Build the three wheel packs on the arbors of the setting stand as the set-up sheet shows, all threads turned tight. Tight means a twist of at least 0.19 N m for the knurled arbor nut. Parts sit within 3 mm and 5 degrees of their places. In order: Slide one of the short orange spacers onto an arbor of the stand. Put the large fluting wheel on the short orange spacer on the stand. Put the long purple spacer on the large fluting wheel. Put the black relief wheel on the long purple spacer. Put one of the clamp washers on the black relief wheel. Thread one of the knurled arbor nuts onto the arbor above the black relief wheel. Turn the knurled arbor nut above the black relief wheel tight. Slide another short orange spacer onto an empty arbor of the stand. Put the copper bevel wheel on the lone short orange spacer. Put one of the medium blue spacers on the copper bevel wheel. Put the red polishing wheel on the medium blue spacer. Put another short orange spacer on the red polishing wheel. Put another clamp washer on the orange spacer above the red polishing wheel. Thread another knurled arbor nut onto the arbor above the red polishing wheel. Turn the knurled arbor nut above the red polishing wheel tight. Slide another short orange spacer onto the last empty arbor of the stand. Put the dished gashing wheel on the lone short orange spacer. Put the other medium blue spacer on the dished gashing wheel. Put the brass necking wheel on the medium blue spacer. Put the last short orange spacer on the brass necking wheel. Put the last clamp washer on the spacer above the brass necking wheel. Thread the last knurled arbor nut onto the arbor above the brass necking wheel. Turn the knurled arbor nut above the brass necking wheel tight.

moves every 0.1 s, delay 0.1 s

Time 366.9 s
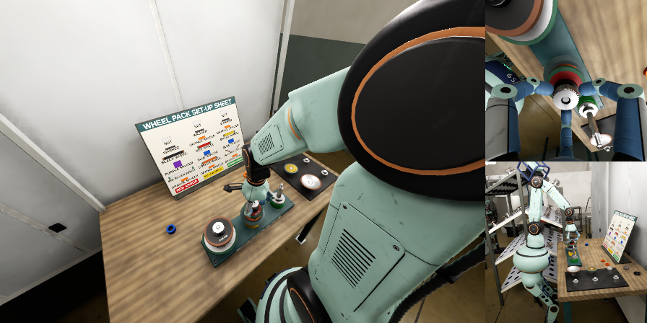C544 R507638331500600500530500596043t500471633i525515633m475515633e530513274 E464544

R500500500500446500500
R500500500501446500500
R500500500501446499500
R500500500500447499500
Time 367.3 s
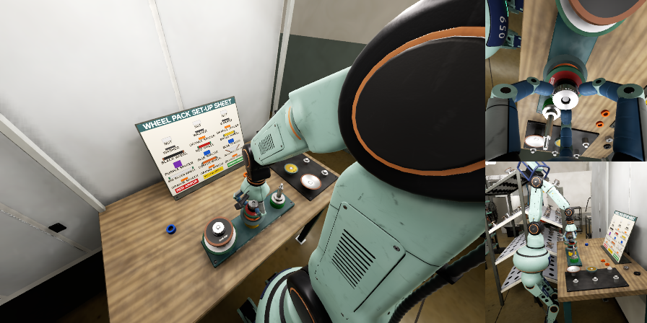C544 R507638331499600500449499586043t500471633i525515633m475515633e530513274 E464544

R500500500500446499500
R500500500501446500500
R500500500501445500500
R500500500501446499500
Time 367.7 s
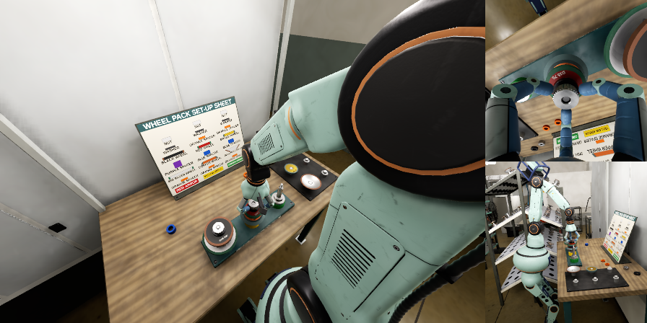C544 R507638331499600500402499522043t500471633i525515633m475515633e530513274 E464544

R500500500501446499500
R500500500500446499500
R500500500500446499500
R500500500501446500500
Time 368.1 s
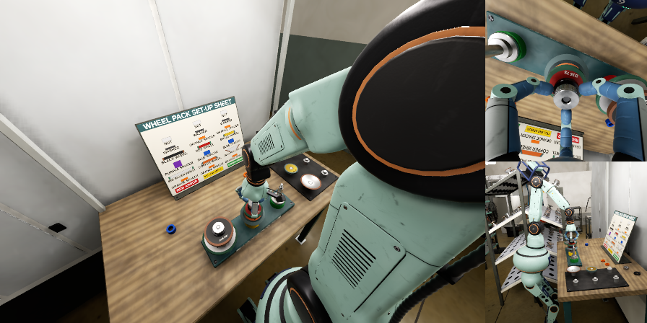C544 R507638331500600500418500443043t500471633i525515633m475515633e530513275 E464544

R500500500501446500500
R500500500500447499500
R500500500500450499500
R500500500501469500500
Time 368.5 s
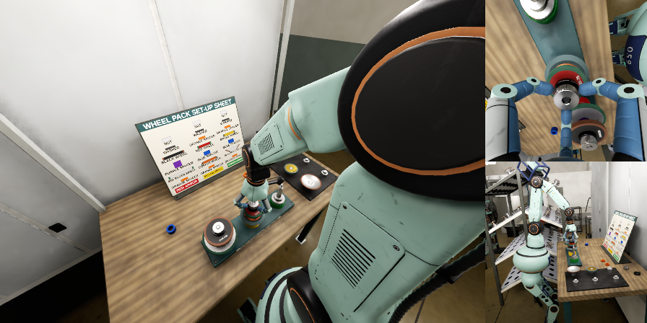C544 R507638331500600500485500401043t500471633i525515633m475515633e529513275 E464544

R500500500501490500500
R500500500500498500500
R500500500
hold
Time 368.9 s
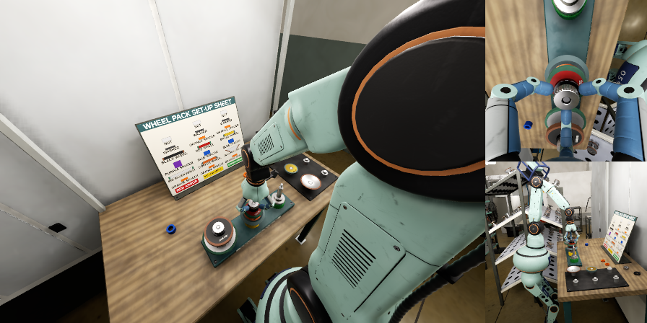C544 R507638331500600501514501401043t500471633i525515633m475515633e530513275 E464544

hold
hold
hold
R500501500
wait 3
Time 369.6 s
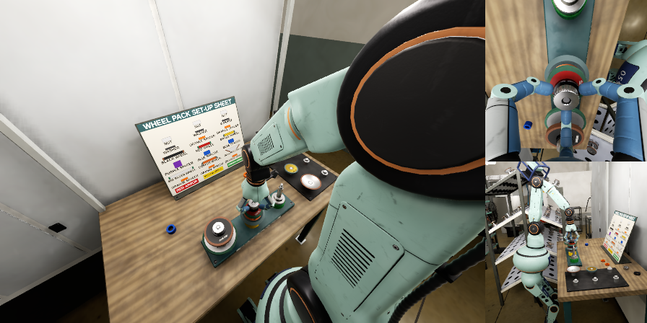C544 R507638331500600500514500401043t500471633i525515633m475515633e529513275 E464544

Rt500506500i496497500m504497500
hold
Ri496497500m504497500
Rt500498500i498499500m502499500
Rt500505496i491495494m509495494
Rt500513492i482490487m518490487
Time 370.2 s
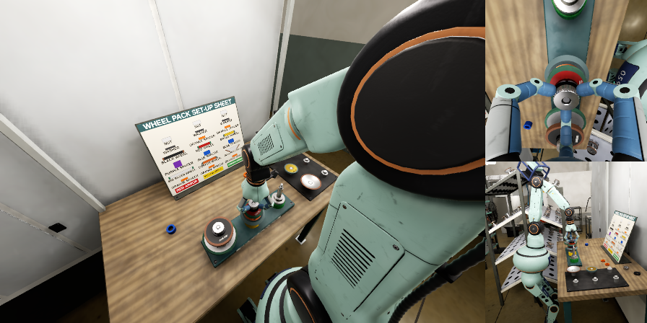C544 R507638331500600500514500401035t500474633i522512633m478513633e529513275 E464544

Rt500518489i476487481m524486481
R500499500
R500499500500513500500m523487483
R500499500499535501500
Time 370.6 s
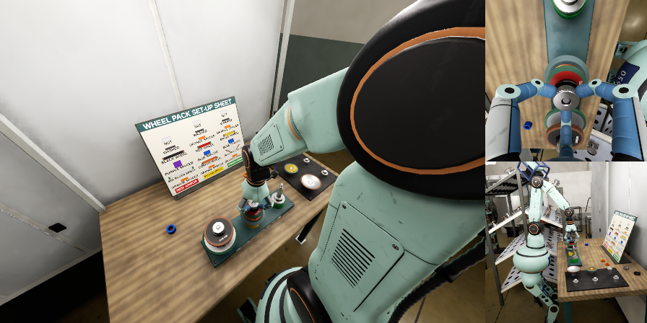C544 R507638331500600501511501401032t500476631i521512631m479512631e529513275 E464544

R500499500499550501500
R500499500499554500500
R500499500499554500500
R500499500499554501500
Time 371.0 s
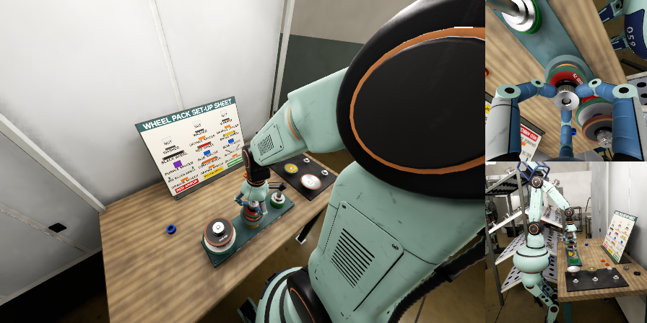C544 R507638331500600500441500419032t500476631i521512632m479512632e529513275 E464544

R500499500499554501500
R500499500499554501500
R500499500500554501500
R499499500500555501500
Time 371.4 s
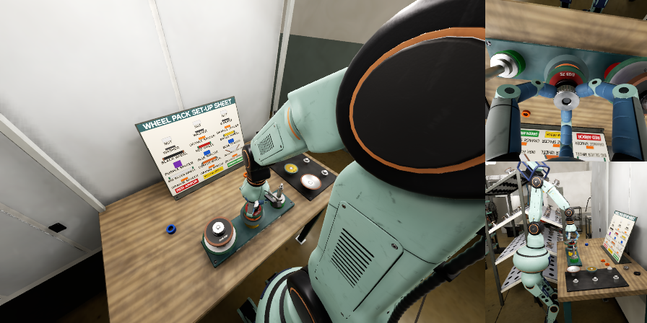C544 R507639331499600500401499489032t500477631i521512632m480513632e529513275 E464544

R499499500499554501500
R499499500499555501500
R499499500499554501500
R500499500500554501500
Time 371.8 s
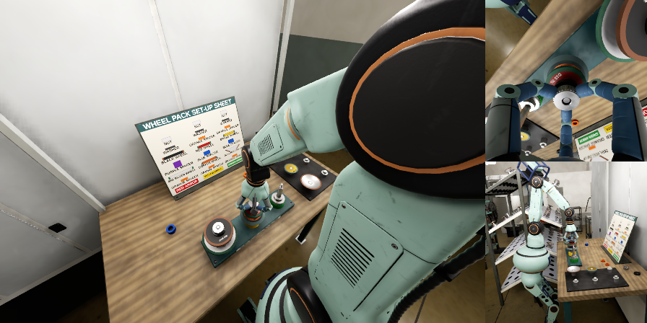C544 R507639331500600500424500565032t500476631i521512632m480512632e529513275 E464544

R500499500500555501500
R499499500500555501500
R499499501500554501500
R500499501500554501500
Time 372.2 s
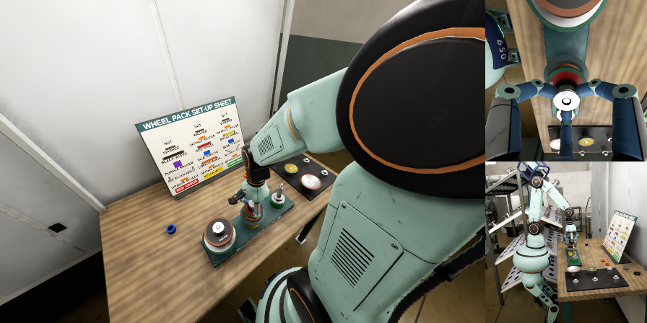C544 R507639330500600500498500600032t500476631i521512632m480512632e529513275 E464544

R500499501500554501500
R500499501500554501500
R500499501500554501500
R500499501500555501500
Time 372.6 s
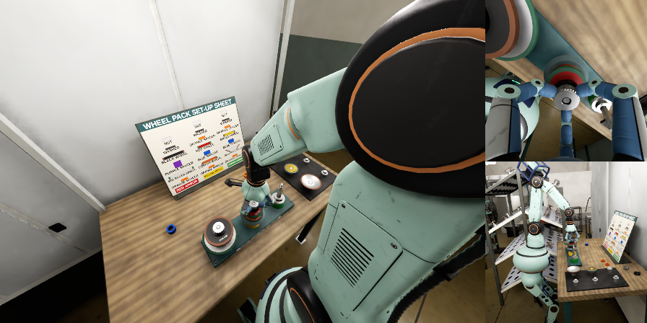C544 R507639331500600500572500569032t500476631i521511632m480512632e529513275 E464544

R500499501500555501500
R500499501500555500500
R500499501500555500500
R500499501500555501500
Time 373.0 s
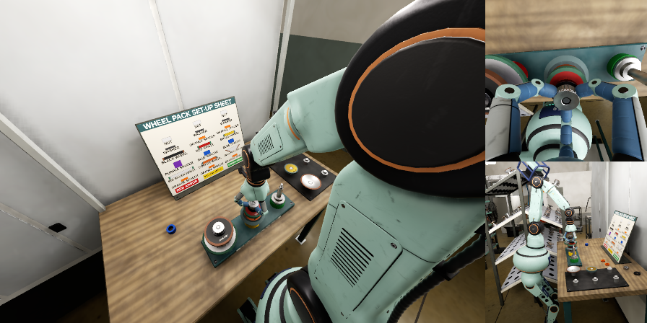C544 R507639331500600500600500493032t500476632i521512632m479512632e529513275 E464544

R500499500500554501500
R500499500499555500500
R500499500499542500500
R500499500500519500500
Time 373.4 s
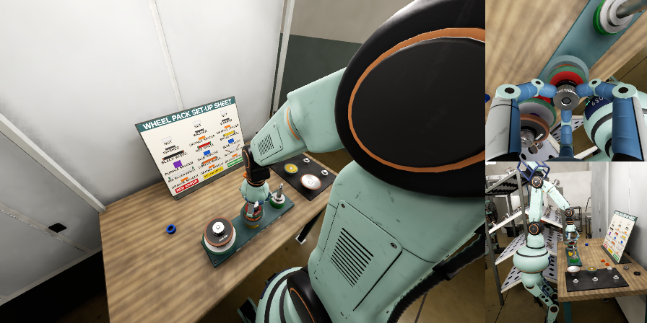C544 R507639331499600500564500423032t500476632i521512632m479512632e529513275 E464544

hold
R500499500500500500500
Rt500516490i476488481m522486482
Rt500509495i486494492m512492492
R500499500500499500500t500501500i499500500m501500500
R500499500500497500500t500498500i502501500m499501500
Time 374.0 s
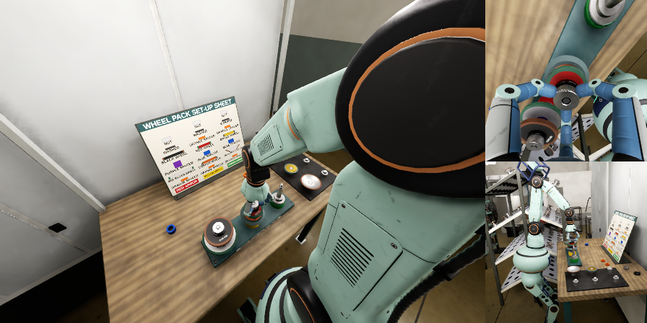C544 R507639331499600500557501418032t500476632i521512632m479512632e529513275 E464544

R500500500500496500500t500496500i504502500m497502500
R500500500500485500500t500495500m497502500
R500500500500464500500t500497500
R500500500501450500500t500498500
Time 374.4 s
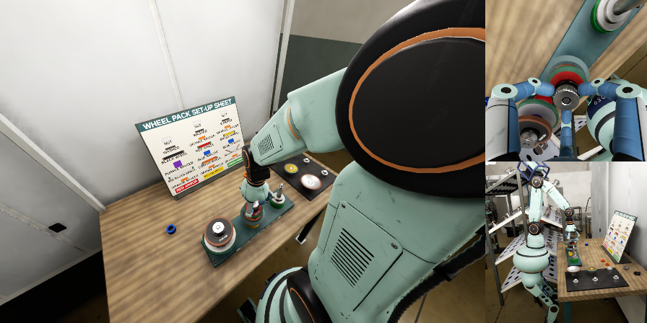C544 R507639331499600500571501430040t500471632i525514632m476514632e529513275 E464544

R500500500501447500500i501501500
R500500500501446499500m499500500
R501500500501446499500
R500500500500445500500
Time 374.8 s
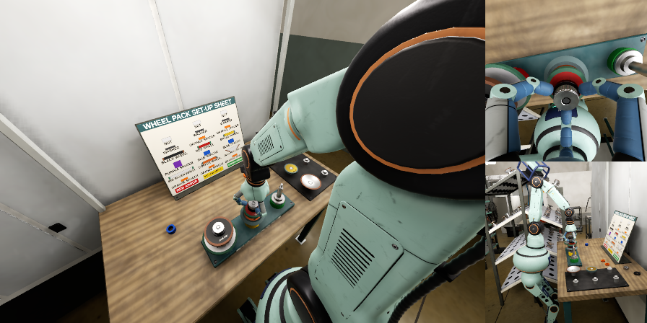C544 R507639331500600501600500503043t500470632i526515632m475515633e529513275 E464544

R500500500500446500500
R500500500501447499500
R500500500501447499500
R500500500500446500500
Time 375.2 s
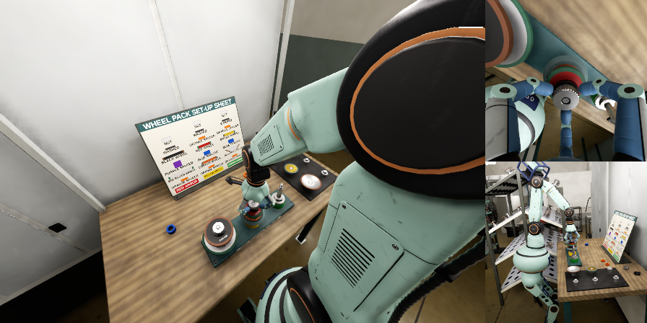C544 R507639331500600501565500576043t500470632i526515632m474515633e529513275 E464544

R500500500500446500500
R500500500501446499500
R500500500501446499500
R500500500500446500500
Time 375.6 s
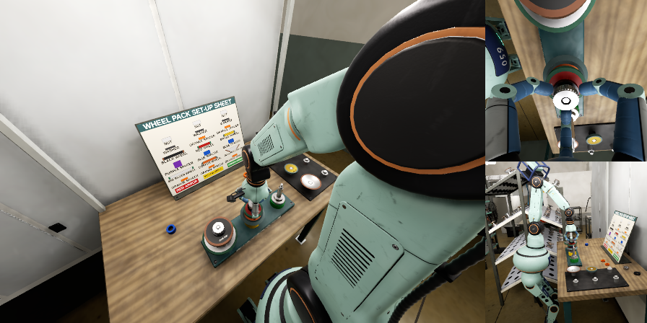C544 R507639331500600501488499599043t500470632i526515632m474515633e529513275 E464544

R500500500500447500500
R500500500501446499500
R500500500501446499500
R500500500500447499500
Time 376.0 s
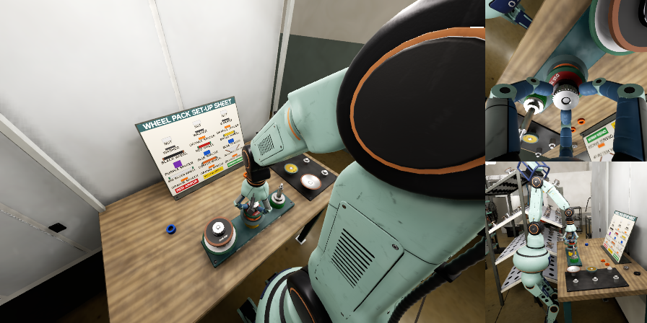C544 R507639331499600501419499559043t500470632i526515632m474515633e529513275 E464544

R500500500500446499500
R500500500501446500500
R500500500501447500500
R500500500501446499500
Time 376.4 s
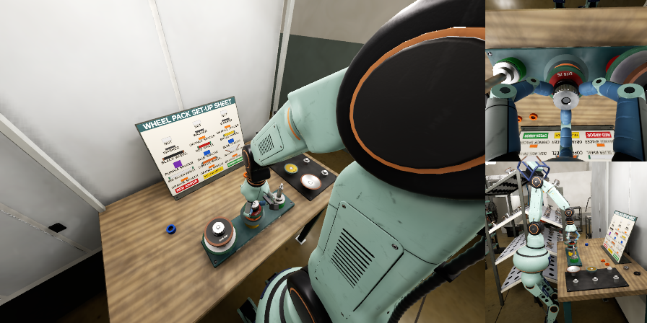C544 R507639331499600500402499481043t500470632i526515632m474515633e529513275 E464544

R500500500500445499500
R500500500500446500500
R500500500501447500500
R500500500501446499500
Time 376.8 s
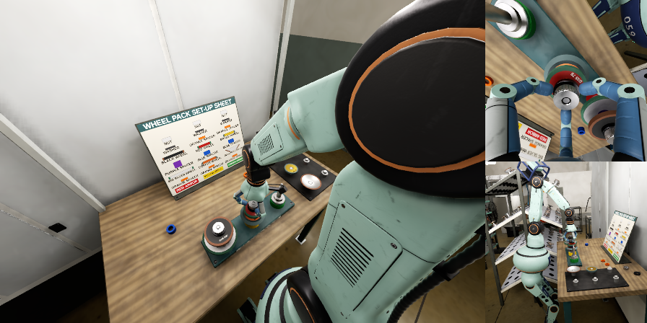C544 R507639331499600500448499415043t500470632i526515632m474515633e529513275 E464544

R500500500501446499500
R500500500500459500500
R500500500500480500500
hold
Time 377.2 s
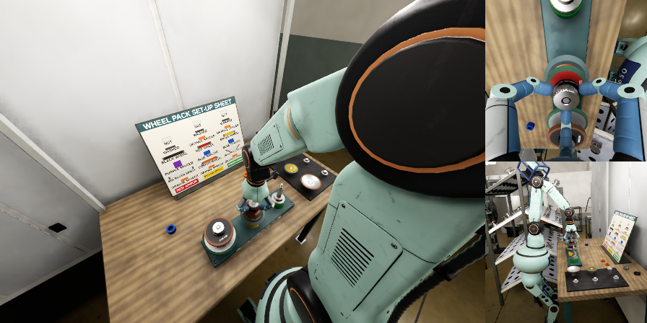C544 R507639331499600500513500401043t500470632i526515632m474515633e529513275 E464544

hold
Rt500506501i496498500m504498500
R500500500500500500500
Rt500505500i496498500m504498500
Rt500499500i496498500m504497500
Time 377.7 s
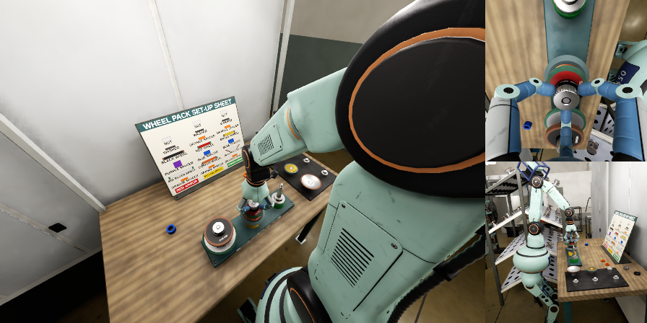C544 R507639331499600500514500401037t500475633i523513632m477513633e529513275 E464544

Rt500502498i496497498m504497498
Rt500509494i486492491m514492491
Rt500517490i479488484m522488483
Rt500518489i477487481m523487481
R500499500500504500500t500517490i477487482m523487482
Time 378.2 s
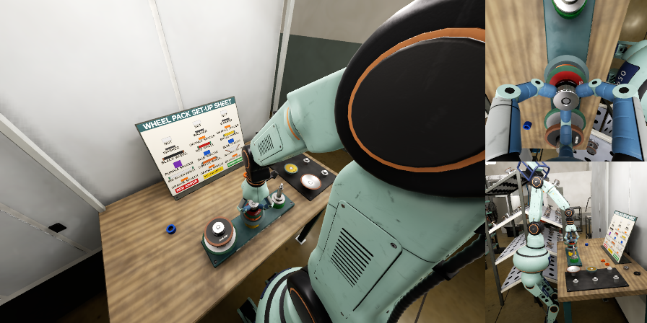C544 R507639331499600500514500401032t500476632i521512632m479512632e529513275 E464544

R500499500500523500500
R500499500500544501500
R500499500499552501500
R500499500499554501500
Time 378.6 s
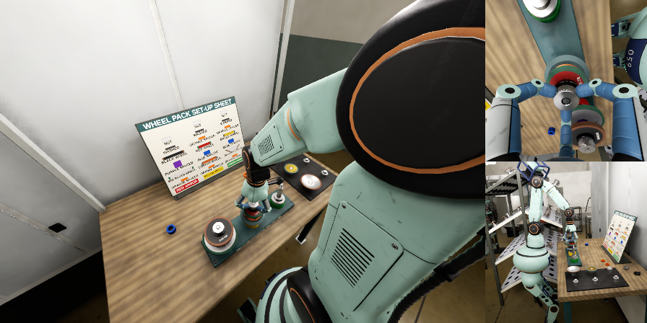C544 R507639331499600501469500405032t500476632i521512632m479512632e529513275 E464544

R500499500499554500500
R500499500499555500500
R500499500499555501500
R500499500500555501500
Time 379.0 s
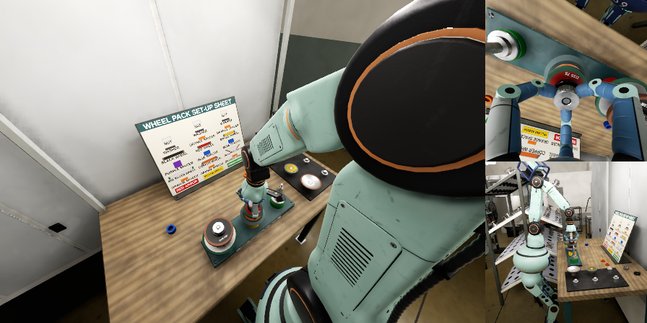C544 R507639331500600500409500458032t500477632i521512632m480512632e529513275 E464544

R500499500499554501500
R500499500499554501500
R499499500500555501500
R499499500500555501500
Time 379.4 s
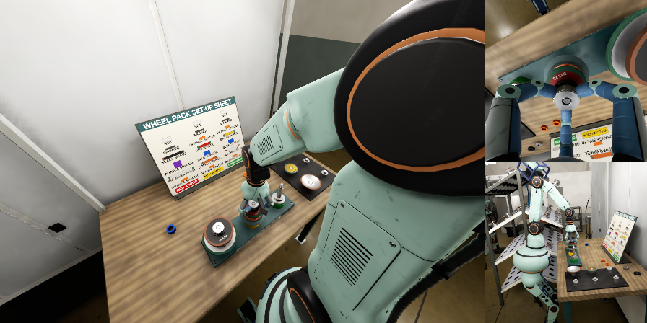C544 R507639331500600500408500539032t500477632i521512632m480512632e529513275 E464544

R499499500500555501500
R499499500500554501500
R500499500500554501500
R500499501500555501500
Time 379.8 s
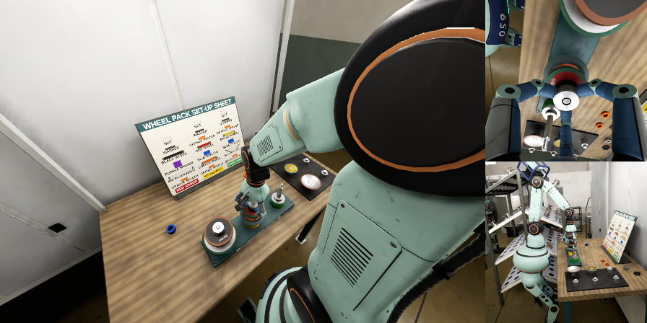C544 R507639331500600500467500594032t500477632i521512632m480512632e529513275 E464544

R499499501500555501500
R499499501500555501500
R500499501500554501500
R500499501500554501500
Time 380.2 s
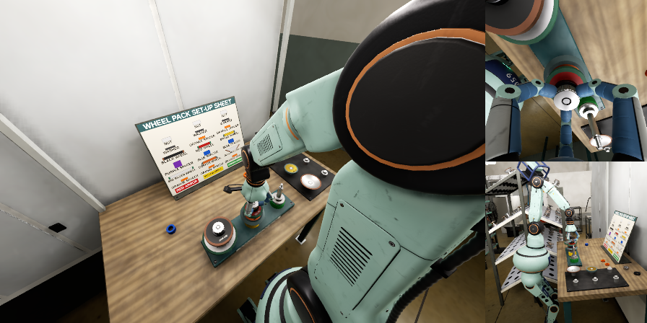C544 R507639331500600500548500588032t500476632i521512632m480512632e529513276 E464544

R500499501500554501500
R500499501500554501500
R500499501500554500500
R500499501500554500500
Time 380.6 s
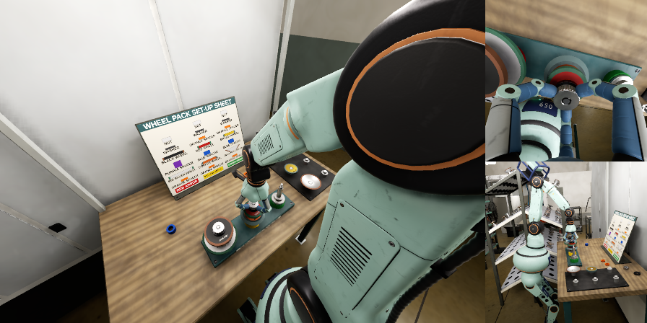C544 R507639331499600500597501524032t500476632i521512632m479512632e529513276 E464544

R500499501500555500500
R500499501500555500500
R500499501500554500500
R500499500500551501500
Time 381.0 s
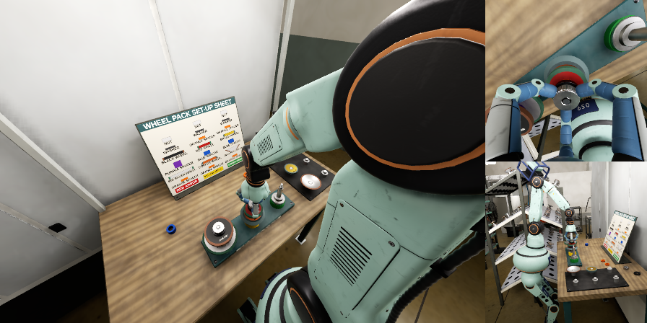C544 R507639331500600500583500444032t500477632i521512632m479512632e529513276 E464544

R500499500500531500500
R501499500500511500500
hold
R500499500500500500500
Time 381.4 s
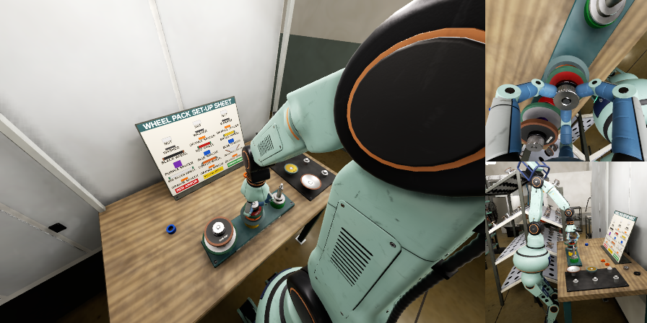C544 R507639331499600500556501417032t500477632i521512632m479512632e529513275 E464544

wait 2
R500499500500499500500t500512493i481489486m518489486
R500499500500498500500t500504498i493496496m507496496
R500499500500497500500t500499500i501500500m499500500
R500499500500492500500t500497500i503501500m498502500
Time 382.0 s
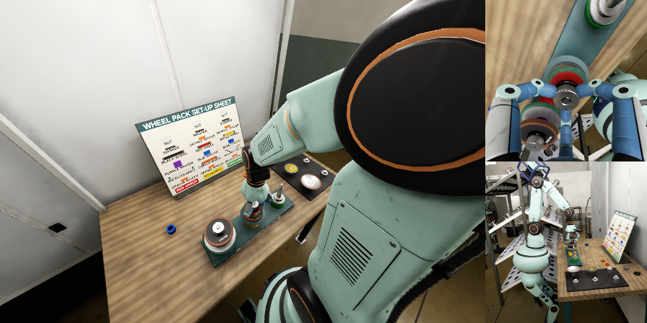C544 R507639331499600500557501418032t500476632i521512632m479512632e529513275 E464544

R500500500500475500500t500495500i504502500m496503500
R500500500501456500500
R500500500501448500500
R500500500500447499500
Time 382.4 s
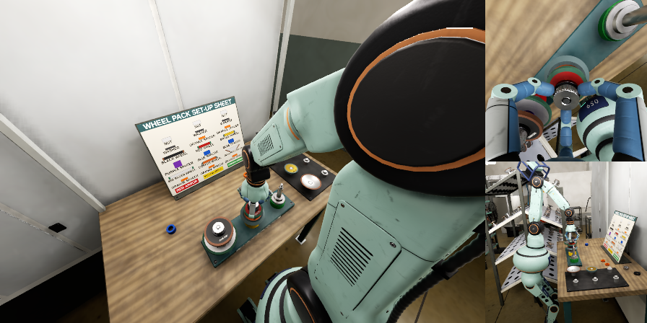C544 R507639331499600500583501445041t500471632i525514632m475514632e529513275 E464544

R500500500500446499500i500501500
R500500500501446500500
R501500500501447500500
R501500500501446500500
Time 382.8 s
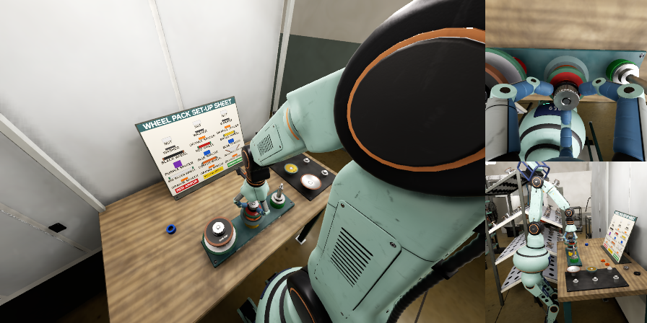C544 R507639331499600500597501523043t500470632i525515632m474515633e529513275 E464544

R500500500500446499500
R500500500500447499500
R500500500500447500500
R500500500501447500500
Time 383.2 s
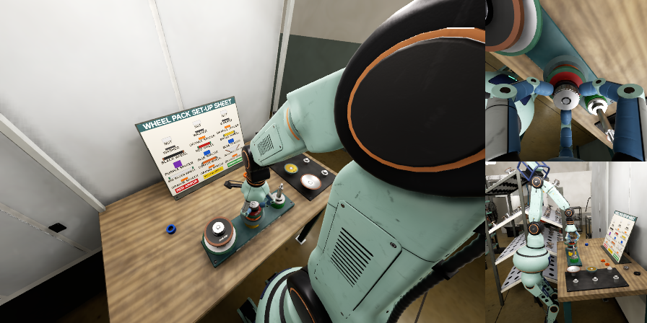C544 R507639331500600500549500587043t500470632i525515632m474515633e529513275 E464544

R500500500501447500500
R500500500501447499500
R500500500500447499500
R500500500500447499500
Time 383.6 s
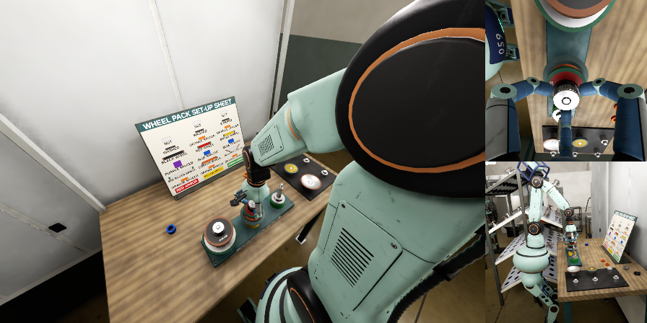C544 R507639331499600501470499595043t500470632i525515632m474515633e529513275 E464544

R500500501501446500500
R500500500501446500500
R500500500500447499500
R500500500500446499500
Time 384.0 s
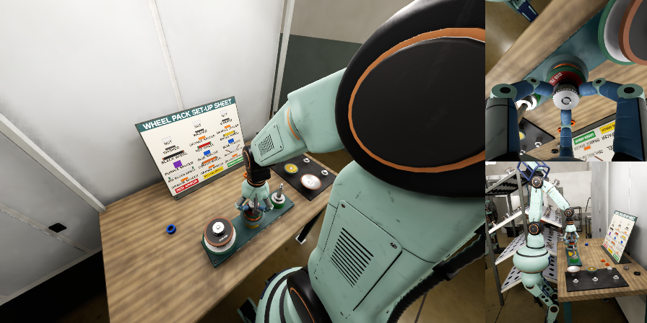C544 R507639331499600501410499544043t500470632i525515632m474515633e529513275 E464544

R499500500501446500500
R500500500501447500500
R500500500501447499500
R500500500501450499500
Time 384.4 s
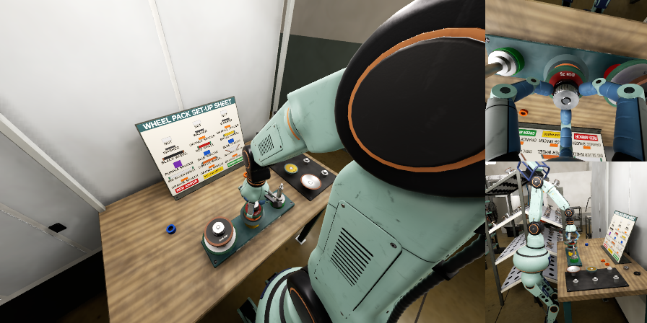C544 R507639331499600500406499465043t500470632i525515632m474515633e529513275 E464544

R500500500500469500500
hold
R500500500500499500500
hold
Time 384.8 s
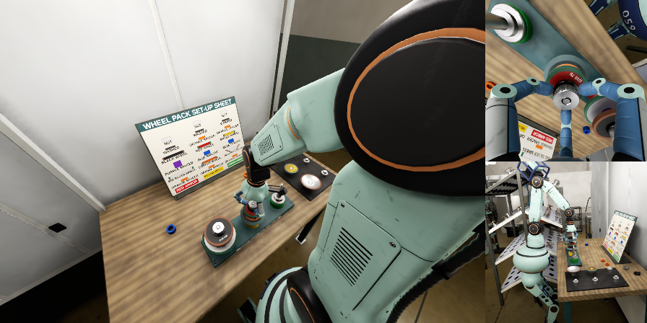C544 R507639331499600500434499425043t500470632i525515632m474515633e529513275 E464544

Rt500506500i496497500m504498500
hold
Ri496497500m504498500
Rt500498500i499500500m504497500
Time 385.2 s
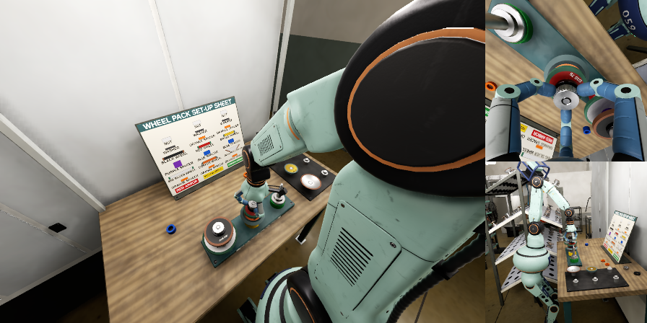C544 R507639331499600500433500425035t500475633i523513633m478513633e529513275 E464544

Rt500501499i496498498m504498498
Rt500509495i486492491m513492491
Rt500514493i481489487m518490487
Ri483490488
R500499500500503500500t500512494i483490489m516491489
R500499500500521500500
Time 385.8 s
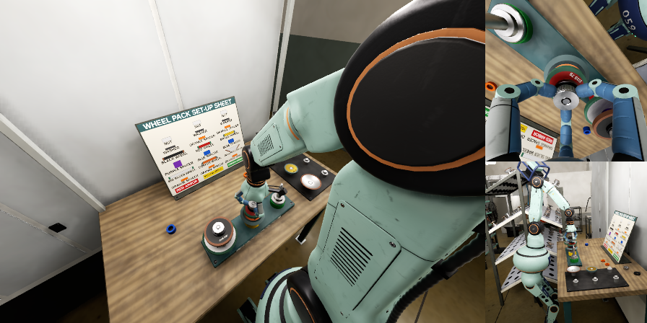C544 R507639331499600500433500426032t500476632i521512632m480512632e529513275 E464544

R500500500500540500500
R500500500499548501500t500512493i482489488m517490488
R500500500499550501500t500514491i479488485m519488486
R500500500500549501500t500516491i477487483m521487484
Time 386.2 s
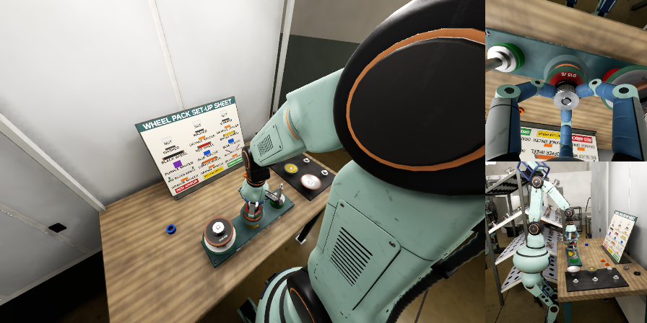C544 R507639331499600500403500476032t500476632i521512632m480512632e529513275 E464544

R500499500500550501500t500517490i476487482m522487483
R500499500499550501500
R500500500499550501500m523487482
R500500500500550501500
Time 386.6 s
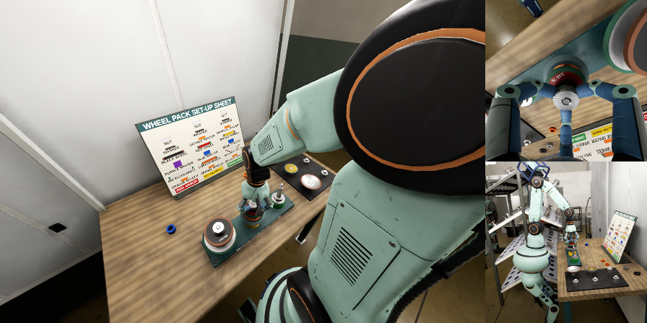C544 R507639331500600500413500550032t500476632i521512632m480512632e529513275 E464544

R500500500500550501500
R500500500499549501500
R499500500499550501500
R499500500500550500500
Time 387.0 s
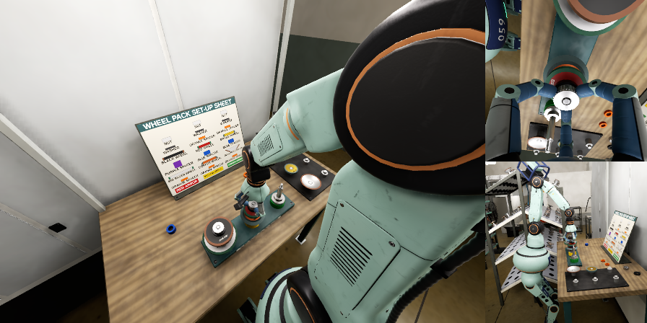C544 R507639331499600500471500596032t500476632i521512632m480512632e529513276 E464544

R500499500500550500500
R500499500500550501500
R500500501500550501500
R500500501500550501500
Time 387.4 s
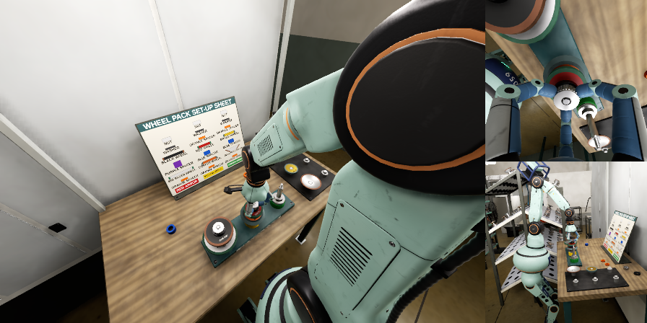C544 R507639331500600500546500589032t500476632i521512632m480512632e529513276 E464544

R500500500500549501500
R500500500500549501500
R500500501500549500500
R500499501500545500500
